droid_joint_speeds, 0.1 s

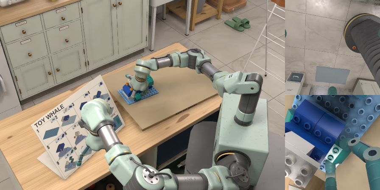R joints 71 59 -71 98 -152 112 46, 531 -413 934, 18 -19 -96, -67 69 -26, 93, tips 0 -118 122, 21 9 150, -21 8 149. L joints 123 36 -102 86 -107 124 -84, 507 220 1199, 0 0 -100, 0 -100 0, 142, tips 0 82 147, 71 -41 147, -71 -41 147. Torso joints 388. Base. Camera 191 957 2253, 16 -71 -68, -97 -23 1

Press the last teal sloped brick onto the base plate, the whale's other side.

[-0.02, 0.03, 0.01, 0.01, 0.01, -0.02, -0.01, 0.45, 0.000, 0.000, 0.000, 0.000, 0.000, 0.000, 0.000, 0.000, 0.000, 0.00, 0.00, 0.00, 0.01, 0.00, 0.00, 0.01, 0.00, 0.000, 0.000, 0.000, 0.000, 0.000, 0.000, 0.000, 0.000, 0.000, 0.000, 0.000, 0.000, 0.00]
